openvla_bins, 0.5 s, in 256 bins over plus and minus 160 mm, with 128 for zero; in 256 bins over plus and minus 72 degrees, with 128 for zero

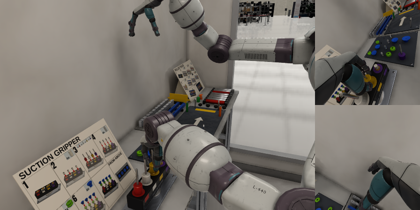R -67 -358 1176, 4 93 36, -91 -12 40, 119, tips 21 -14 152, 30 130 154, 6 130 155. L -17 233 936, 4 93 36, 45 30 -84, 21, tips 22 -38 153, 34 -80 155, 9 -79 154. Base. Camera 670, -4 -93 -36

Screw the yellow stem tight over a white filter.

128 128 128 128 128 128 255 128 128 128 128 128 128 128 128 128 127 128 128 131 178 148 13 128 128 128 128 128 128 128 128 128 128 128 128
